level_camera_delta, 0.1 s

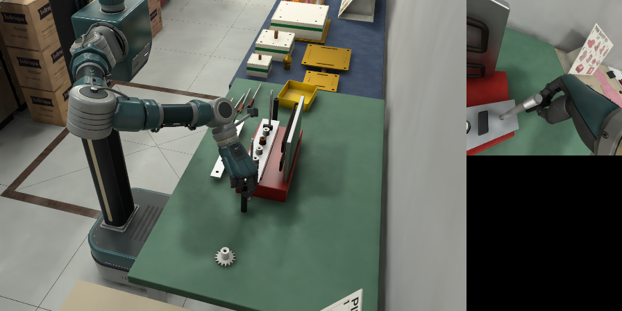R 36 831 840, 1 100 -3, 56 -3 -83, 9, tips 16 33 124, 24 55 125, 6 58 125, -10 42 56, -22 42 51. Base. Camera 918, 0 65 76, 100 -1 0

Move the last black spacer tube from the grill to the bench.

R500500500500500500491t500506499i499497499m500497499r500500500l501499501 B500500500
